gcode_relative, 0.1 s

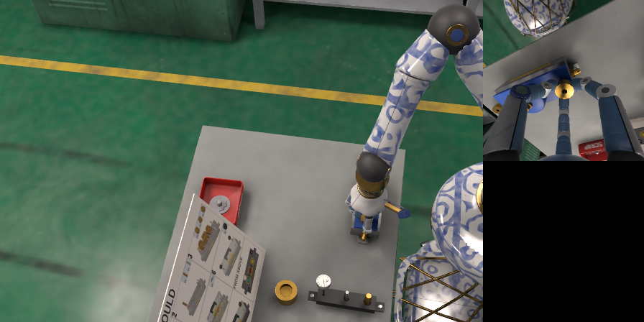R 381 45 74, -1 0 -100, 81 59 -1, 23, tips 0 -19 146, 19 11 147, -15 10 146. Base. Camera 417 793 1558, 17 -50 -85, -98 -19 -9

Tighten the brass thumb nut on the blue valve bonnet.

G91 G1 X0.0 Y0.0 Z0.0 A-0.3 B-0.1 C-11.5 S8.5
